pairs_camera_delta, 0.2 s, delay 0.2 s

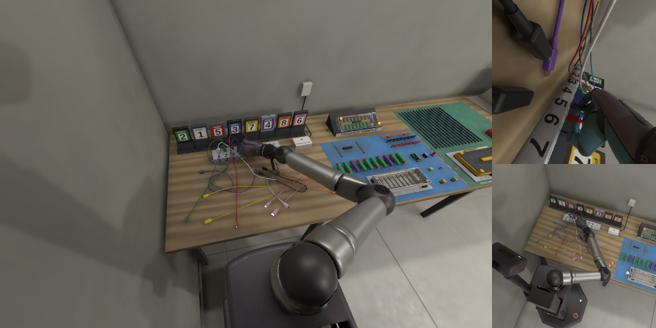R -3 -92 975, -25 -44 86, -96 21 -17, 4, tips 16 34 107, 18 60 109, 6 45 63, -10 43 56, -22 42 51. Base. Camera 762, 0 -61 -79

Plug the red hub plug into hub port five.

position x=+0 y=+4 z=+7 rotation rx=-0.4 ry=+0.6 rz=+0.3 grip=-3 thumb thumb_x=+4 thumb_y=+23 thumb_z=-15 index index_x=+5 index_y=-22 index_z=-16 middle middle_x=+0 middle_y=+0 middle_z=+0 ring ring_x=+0 ring_y=+0 ring_z=+0 little little_x=+0 little_y=+0 little_z=+0 | base forward=+0 left=+0 turn_left=+0.0
